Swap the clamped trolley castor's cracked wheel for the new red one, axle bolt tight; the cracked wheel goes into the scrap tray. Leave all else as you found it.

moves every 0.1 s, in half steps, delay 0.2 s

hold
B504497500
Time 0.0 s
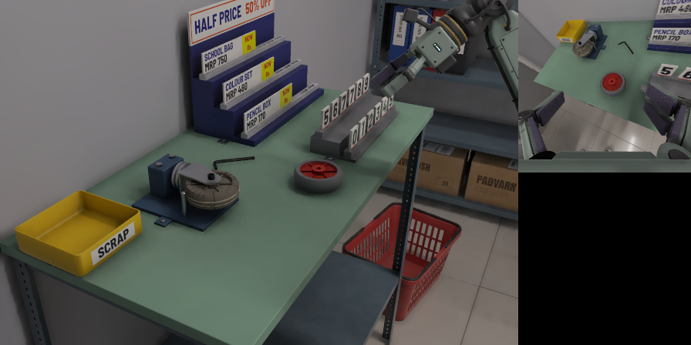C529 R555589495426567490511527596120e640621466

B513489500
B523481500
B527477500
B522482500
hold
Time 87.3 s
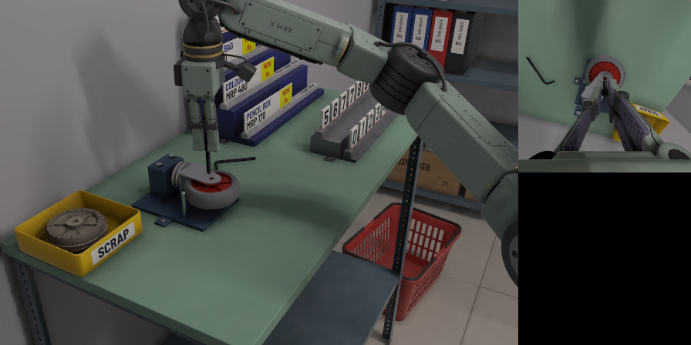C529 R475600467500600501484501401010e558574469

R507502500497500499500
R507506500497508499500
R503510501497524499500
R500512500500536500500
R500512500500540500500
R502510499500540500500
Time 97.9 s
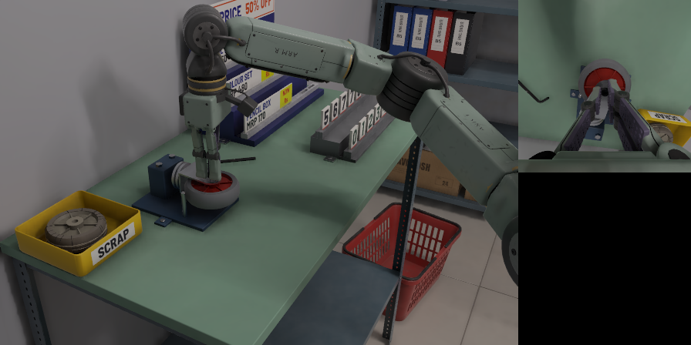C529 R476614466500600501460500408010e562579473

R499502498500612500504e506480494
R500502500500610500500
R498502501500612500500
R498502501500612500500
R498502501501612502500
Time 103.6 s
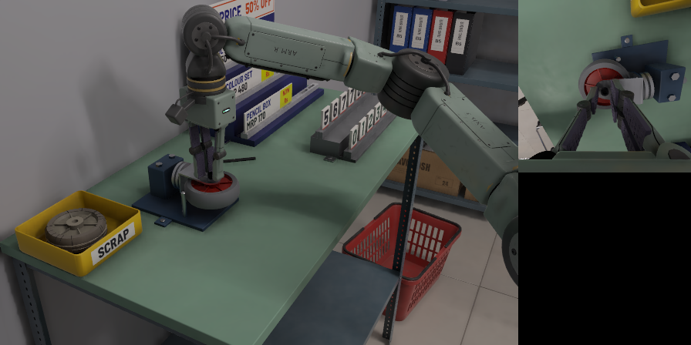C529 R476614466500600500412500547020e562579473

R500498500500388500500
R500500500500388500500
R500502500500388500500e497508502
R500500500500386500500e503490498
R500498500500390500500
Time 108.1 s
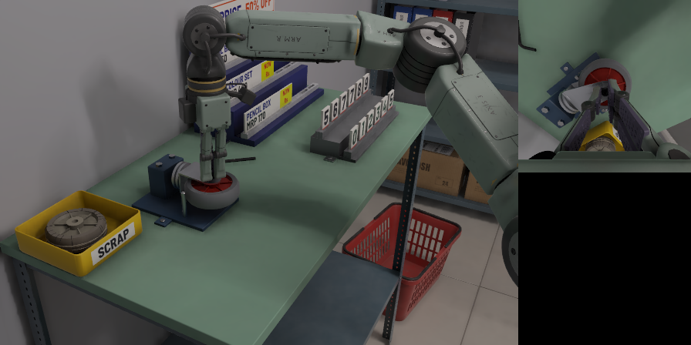C529 R475615467499600500539500408010e566564468

R502500499500484500510
R502500499500464500500
R502502499500430500500
R500502500500404500500
R500500500500390500500
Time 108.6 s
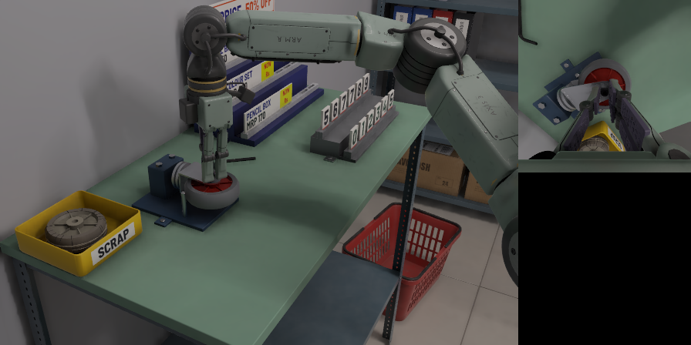C529 R476615466499600500554501416018e566564468

R500498500499388498500
R500500500500388500500
R499500498500388500500
R500500500500388500500
R500500500500388500500
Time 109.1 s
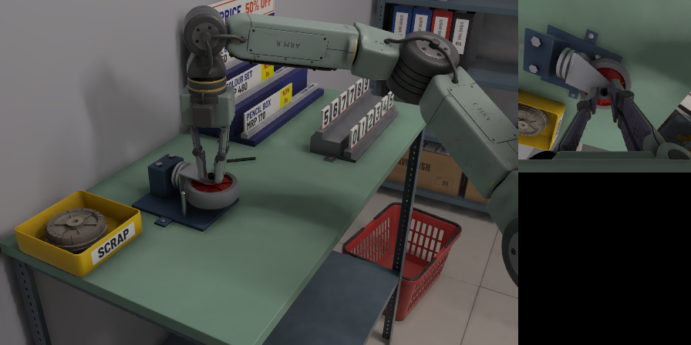C529 R476615466499600500600501496020e565570471

R500502500500388500500
R499500498500388500500
R499500498500388500500
R500500500500390500500
R500500500500386500500
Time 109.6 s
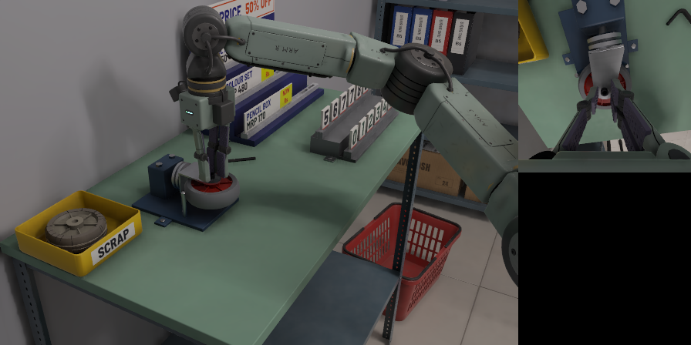C529 R476615466500600499558501581020e563575472

R500500500500390500500
R500500500500388500500e497500499
R500502500500390500500
R500500500500390500500
R500500500500386500500e498504501
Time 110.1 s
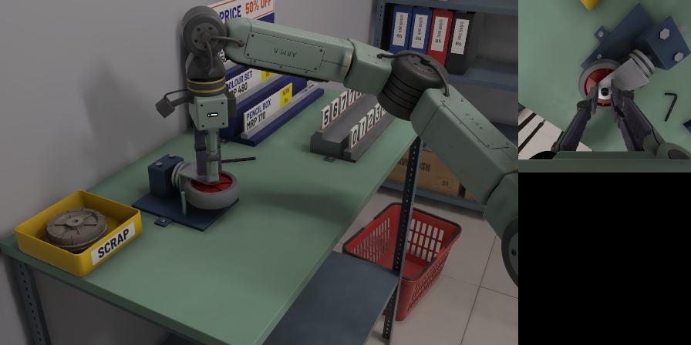C529 R476615466500600500464500593020e562578473

R500500500500386500500e502484496
R501500502500388500500
R501500502500390500500
R500500500500386500500
R499500498500388500500e502494499
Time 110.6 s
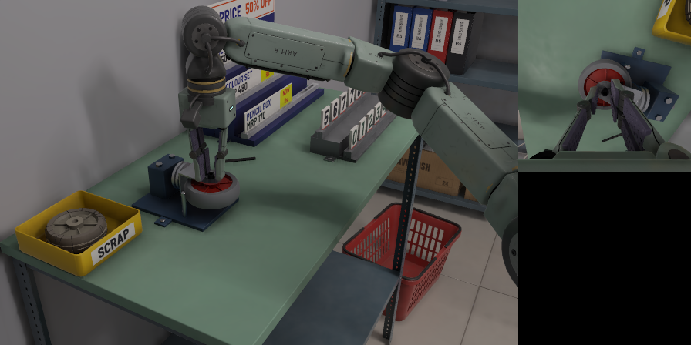C529 R476615466500600500402500520020e562578473

R500500500500390500500
R501498502500388500500
R500502500500390500500
R499502498500388500500
R500500500500394500500
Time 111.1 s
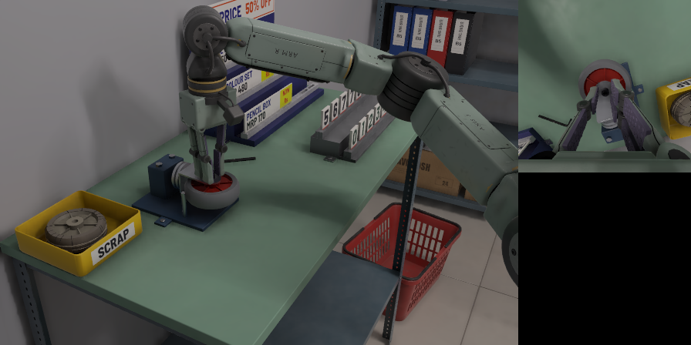C529 R476615466500600500430500429020e562579473

R500500500500430500500
R498500501500476500486
R500500500502500499500
R500500500502508499500
R500500500500518500500
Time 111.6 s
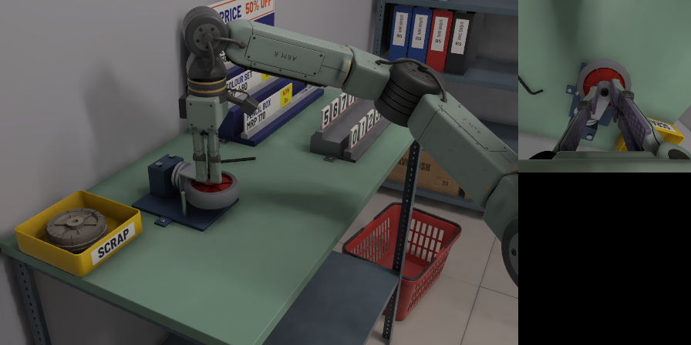C529 R476615466499600500482500402019e562582474

R500502500498530501500
R500502500500562500500
R500502500500592500500e502482496
R499502498500610500500
R499502498500610500500
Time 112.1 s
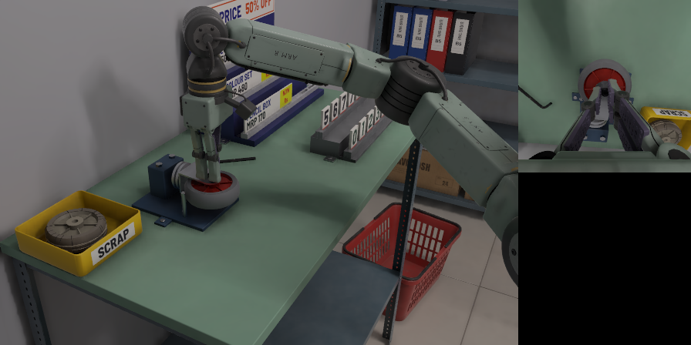C529 R476615466500600501450500413010e562581474

R500502500500612500500
R498500501500614500500
R498500501500612500500
R498500501500610500500
R498502501501612502500
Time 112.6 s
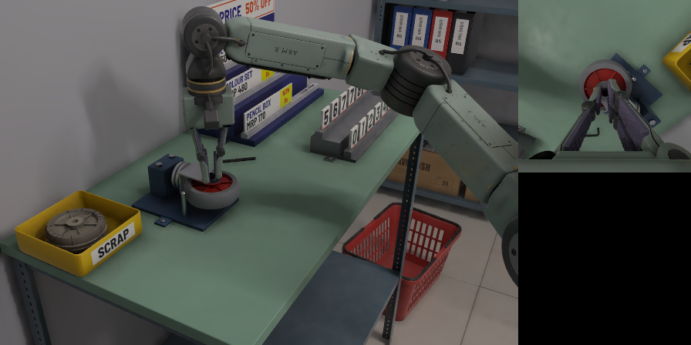C529 R476615466501600500400501504009e563575472

R498502501503614501500
R498502501500612500500
R498502501500612500500
R499502503500614500500
R501502502500612500500
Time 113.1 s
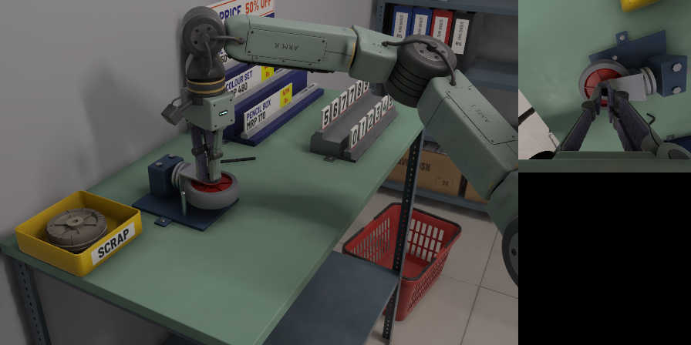C529 R476615466501600500449501586009e564571470

R501502502500614500500e504494500
R501502502502612499500
R501502502502610499500e499508503
R501502502502612499500
R501502502500612500500e504496500
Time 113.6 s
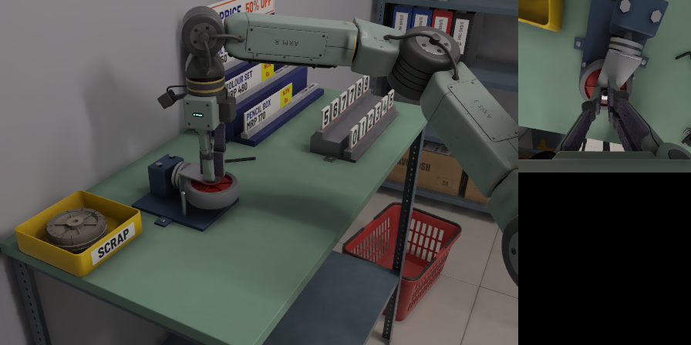C529 R475615466500600499544500590009e564568470

R503502501500614500500e504500502
R503502501500614500500e502504503
R503502501502612499500e503500501
R503502501502612499500e501504502
R503502501500610500500
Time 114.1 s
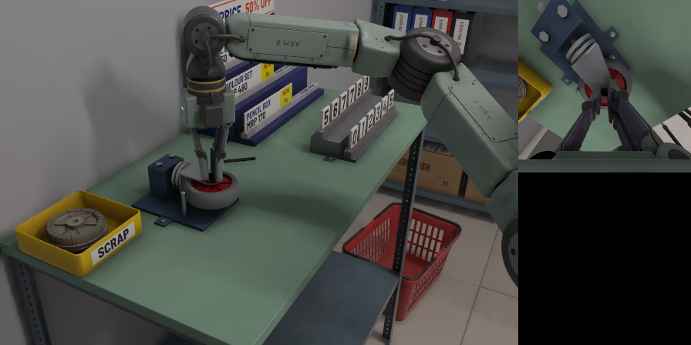C529 R475615466499600499598501521009e565568470

R503502501500610500500e501502502
R502502499499614498500e499504503
R502502499499612498500
R502502499500606500500
R502502499502570499500
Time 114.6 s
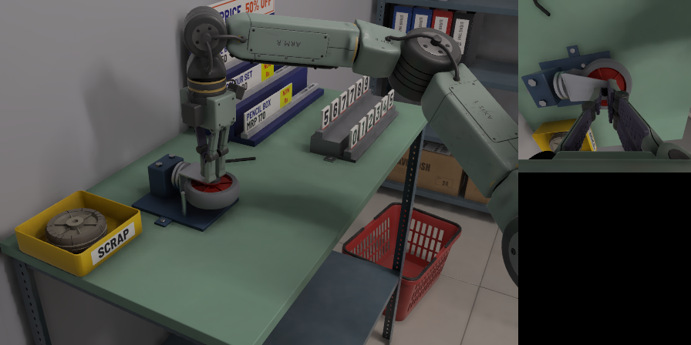C529 R475615467499600500571500430009e565568470

hold
R502502499499504498500
hold
R500500500500500500500
hold
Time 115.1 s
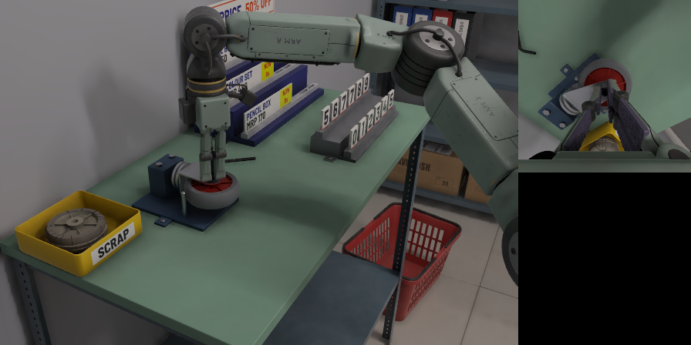C529 R475615467499600500537500407009e565565469

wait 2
R502500499500484500511
R501502497500462500500
R502502499499430498500
R500500500499402498500
R498500501500388500500
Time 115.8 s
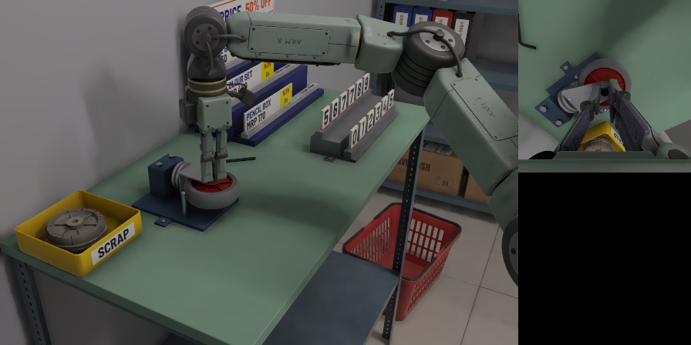C529 R476615466499600500548501412016e566566469

R500500500500384500500
R500500500500384500500
R500500500500382500500
R499500498500384500500
R500500500500382500500
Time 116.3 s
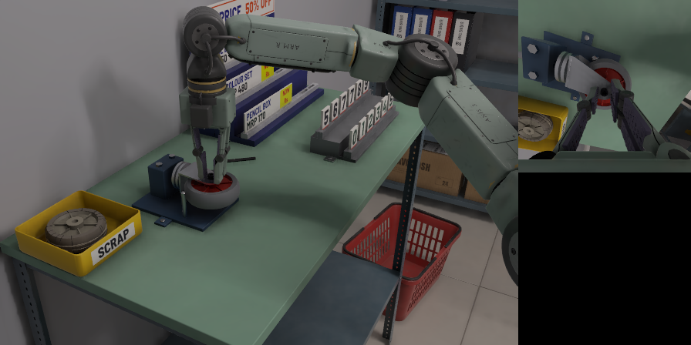C529 R476615466500600500599500488020e564572471

R500500500500384500500
R500502500500382500500
R499500498500382500500
R500500500500386500500
R500500500500384500500e497500499
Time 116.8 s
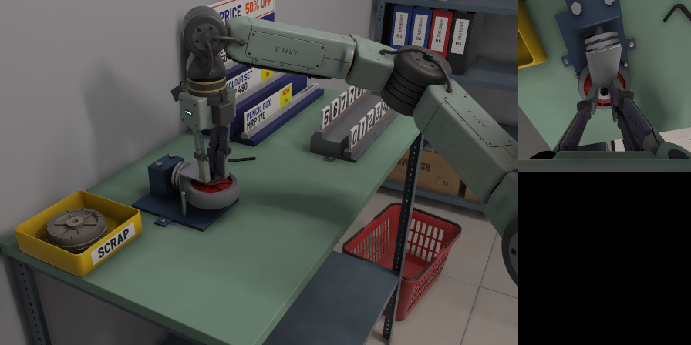C529 R476615466500600500561500579020e563577473

R500502500500384500500
R500500500500384500500
R500500500500384500500e498504501
R500500500499382498500e502488496
R500500500500382500500
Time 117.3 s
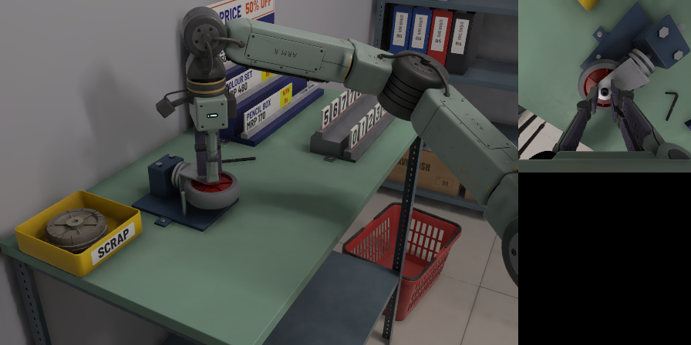C529 R476615466500600500464500593020e562579473

R500500500500382500500
R500500500500384500500e498504501
R500500500500384500500e503490498
R501500502500384500500
R501500502500386500500
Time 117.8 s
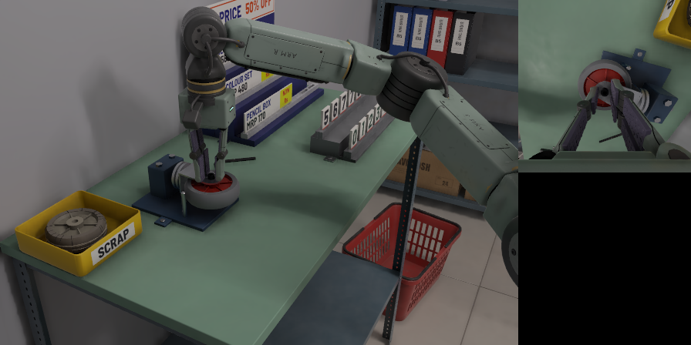C529 R476615466500600500401500516020e562579473

R500500500500382500500
R499500498500382500500e502492499
R500500500500392500500
R500498500500430500500
R500502500500472500487e497500499
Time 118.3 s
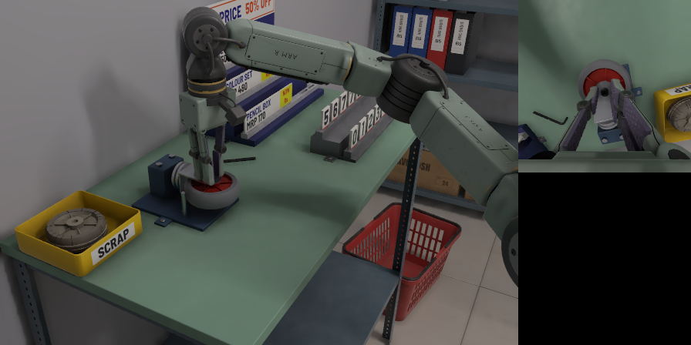C529 R476615466500600500435500424020e562579473

R500500500500500500500
R500500500500510500500
R500500500500518500500
R500502500500530500500
R500502500500562500500
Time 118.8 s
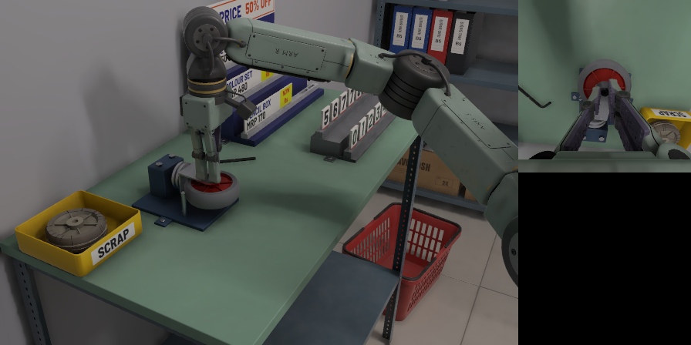C529 R476615466500600500459500409011e563578473

R500502500500592500500
R500502500500610500500
R500502500500612500500
R500502500500614500500
R500502500500612500500
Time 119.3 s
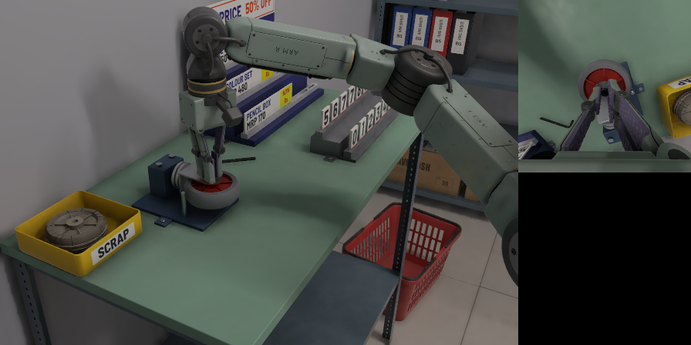C529 R476615466500600500415500448010e563576472

R500502500500614500500e504472491
R500502500500612500500
R500502500500614500500
R501502502500612500500e498492497
R501502502500612500500e498502501
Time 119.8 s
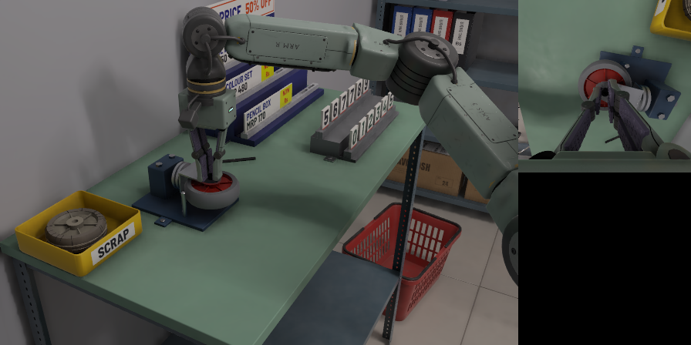C529 R476615466500600500410500544010e564570470

R501502502500610500500
R501502502500612500500e500498500
R501502502502614499500e498502501
R500502500502612499500
R501502502500614500500e497504502
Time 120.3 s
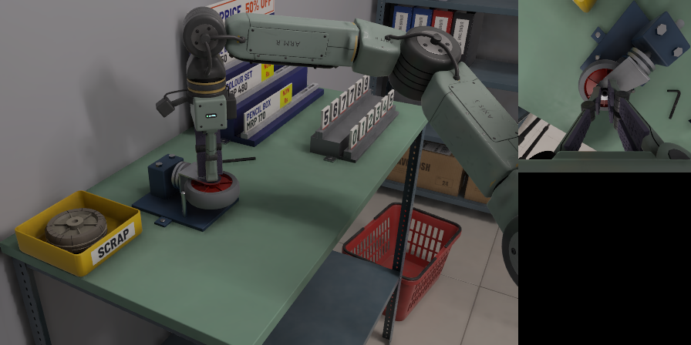C529 R476615466500600499498501600009e565568470

R501502502500612500500
R503502501499616498500e504500500
R504502500499614498500e502506503
R503502498500606500500
R502502499500568500500
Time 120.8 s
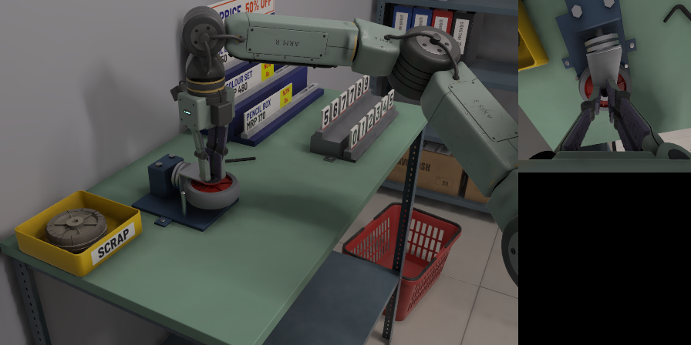C529 R475615467500600500577501564011e565568470

R503502501499528498500
hold
hold
R500500500500500500500
hold
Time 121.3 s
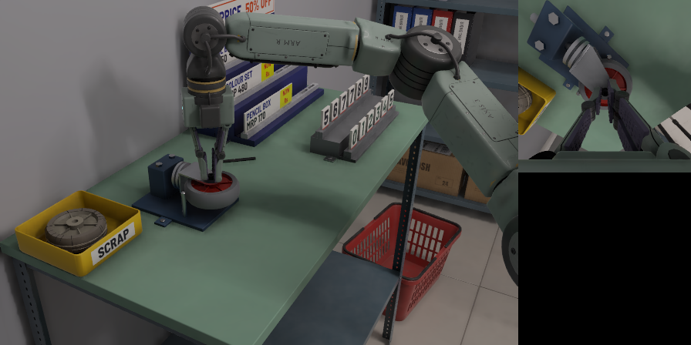C529 R475615466499600499598501519009e565567470

hold
hold
R500500500500500500510
hold
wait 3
R502490499
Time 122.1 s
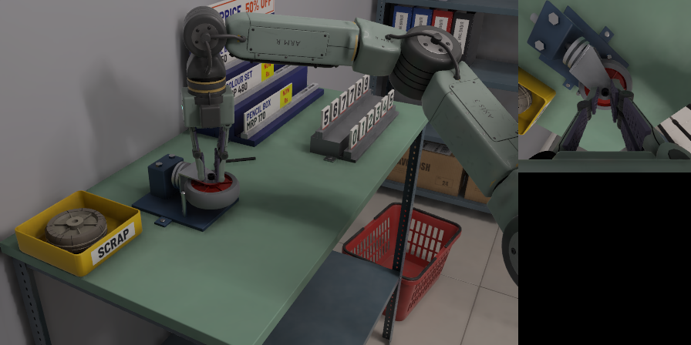C529 R475615466499600499598501519020e565568470

R502480499502502499500
R503470501
R500470500
R500478500
hold
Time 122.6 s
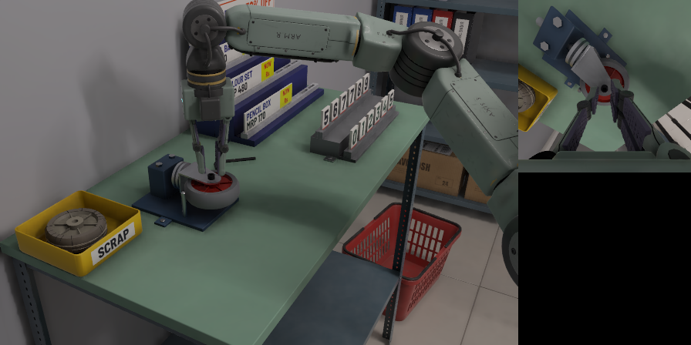C529 R476611466500600500598500518020e565566469

hold
hold
R504500514500486500496
R507498531500470500500
R514494557499448498500
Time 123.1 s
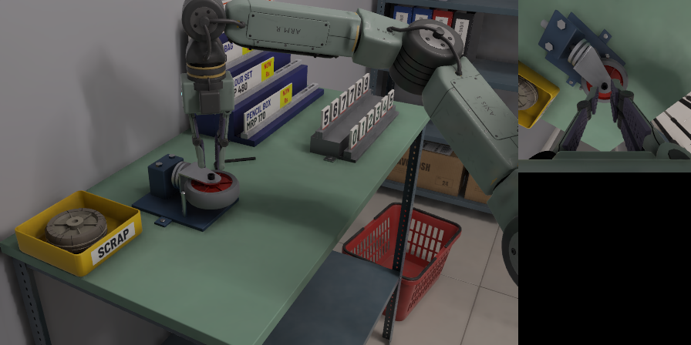C529 R476609467500600500598500522019e565565468

R518492578499428498500
R522494592500414500500
R524498600500406500500
R525508597500410500500
R525522597500414500500
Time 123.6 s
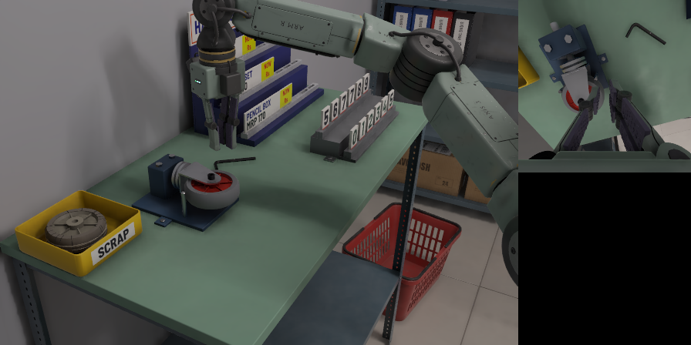C529 R481607487500600499566500575016e566570471

R523538594500420500500
R523546590501426502500
R520550586501430502500
R519544580503438501500
R512534558502454499500
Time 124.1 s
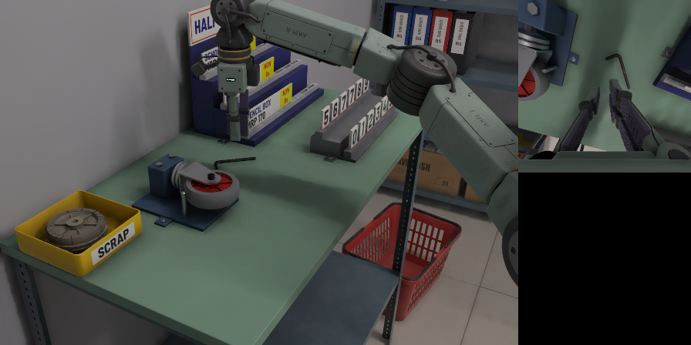C529 R486615509500600499508501600016e566577474

R509522537502468499500
R503512517502484499500
hold
hold
R500498500501500502500
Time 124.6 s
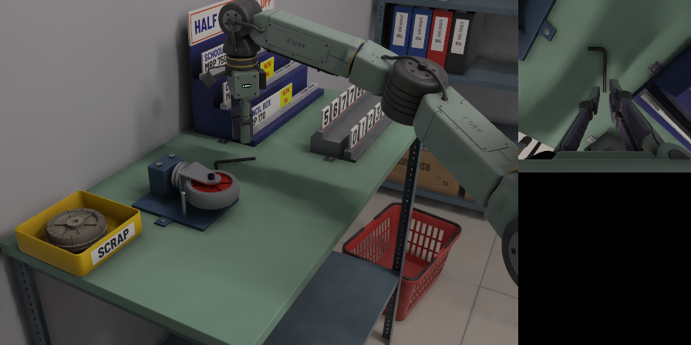C529 R489622520501600500478501598016e564581474

hold
hold
R499512498
R499526498
R502542499499502498500
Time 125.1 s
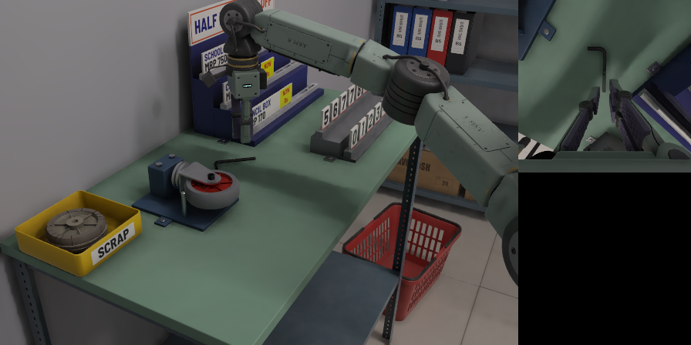C529 R489622520500600500478500598016e564581475

R502550499
R499546498500502500500
R500534500
R500522500
R500514500
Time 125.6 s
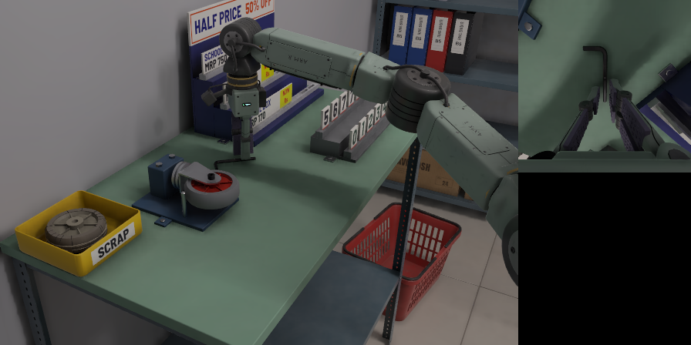C529 R489632519501600500479500598016e566586477

hold
R500504500
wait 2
R500504500500500500492
R500504500500500500492
R500504500499500498492
R500502500499500498490
